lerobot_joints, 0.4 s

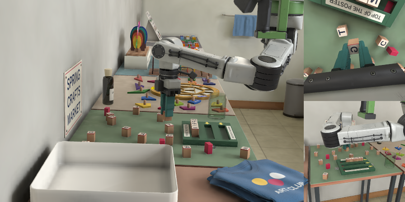R joints -75 79 82 100 -80 -99 -49, 749 193 88, 1 0 -100, -44 90 0, 24. Torso joints 327. Base. Camera 769 1767 508, 2 -97 -24, -100 -3 3
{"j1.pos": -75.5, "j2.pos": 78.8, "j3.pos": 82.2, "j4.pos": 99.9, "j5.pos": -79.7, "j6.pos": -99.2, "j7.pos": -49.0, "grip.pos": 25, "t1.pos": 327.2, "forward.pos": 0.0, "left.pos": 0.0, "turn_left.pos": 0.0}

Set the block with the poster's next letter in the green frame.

{"j1.pos": -88.4, "j2.pos": 78.3, "j3.pos": 84.4, "j4.pos": 109.7, "j5.pos": -80.5, "j6.pos": -98.9, "j7.pos": -92.5, "grip.pos": 0, "t1.pos": 324.4, "forward.pos": 0.0, "left.pos": 0.0, "turn_left.pos": 0.0}
